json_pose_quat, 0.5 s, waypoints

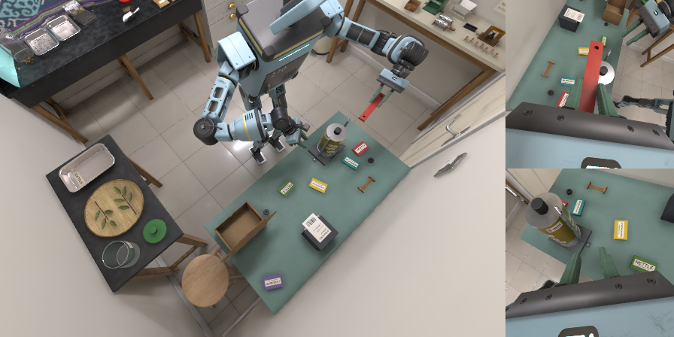R 468 -162 221, 45 46 -77, 71 -71 -1, 34. L 531 145 351, 18 -68 -71, -97 -25 0, 27. Base. Camera 760 -631 1168, -32 19 -93, 56 83 -2
{"right": {"position": [0.468, -0.162, 0.221], "rotation": [0.133, -0.869, -0.359, -0.313], "gripper": 0.034}, "left": {"position": [0.531, 0.145, 0.351], "rotation": [0.230, 0.732, -0.567, 0.300], "gripper": 0.027}, "base": [0.000, 0.000, 0.000]}

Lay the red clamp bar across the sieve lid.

{"left": {"position": [0.464, 0.053, 0.262], "rotation": [0.248, 0.697, -0.610, 0.283], "gripper": 0.001}}
